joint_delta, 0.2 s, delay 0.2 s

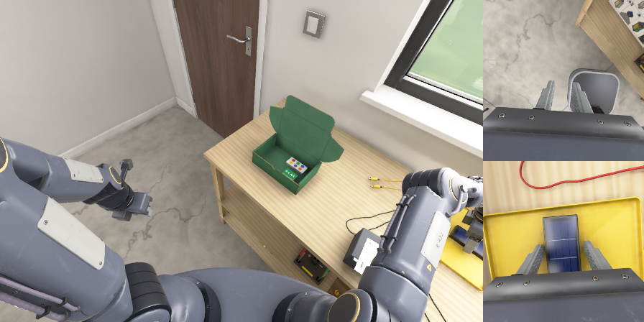R joints 31 75 -75 46 44 62 68, 366 -729 21, -24 -25 -94, -72 70 0, 70. L joints -44 13 -78 136 4 22 -36, 299 333 151, 17 0 -98, 0 -100 0, 30. Torso joints 560. Base. Head 6 52. Camera 47 7 767, 61 7 -79, 11 -99 0

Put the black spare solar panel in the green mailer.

R500500500499500501501484 B500500500 E500500
